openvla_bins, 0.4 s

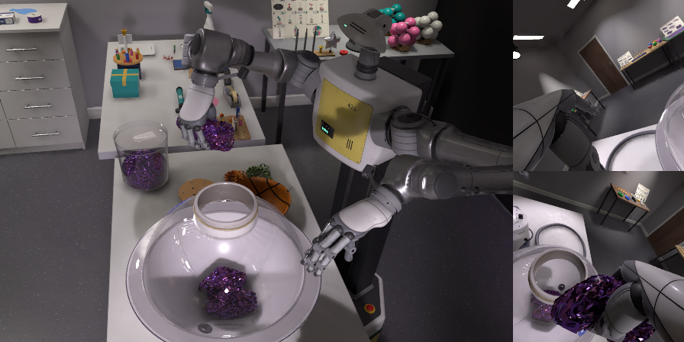R -128 -73 1138, 6 63 77, -46 70 -54, 10, tips 15 31 135, 26 59 136, 7 57 135, -11 54 132. L 146 175 917, -35 85 39, 73 -1 68, 104, tips 9 10 133, 25 -112 135, 6 -113 135, -11 -113 131. Base. Camera 1204, 5 -78 -62

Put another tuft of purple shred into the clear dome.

167 171 85 130 161 153 0 128 128 128 128 128 128 128 128 128 128 128 128 128 128 128 128 128 128 255 128 128 128 128 128 128 128 128 128 128 128 128 128 128 128
